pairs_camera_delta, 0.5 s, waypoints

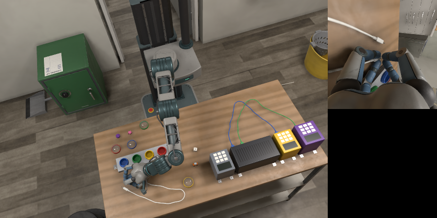R -188 357 1440, -68 40 61, -53 -85 -4, 13, tips 0 -19 155, 12 0 153, 0 13 153, -18 0 155. Base. Camera 2186, -12 -52 -84

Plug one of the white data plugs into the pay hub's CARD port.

position x=+1 y=-10 z=-17 rotation rx=+0.1 ry=-0.1 rz=+0.1 grip=+7 thumb thumb_x=+0 thumb_y=-1 thumb_z=+0 index index_x=+5 index_y=+0 index_z=+3 middle middle_x=+0 middle_y=+5 middle_z=+2 ring ring_x=+0 ring_y=-1 ring_z=+0 | base forward=+0 left=+0 turn_left=+0.0
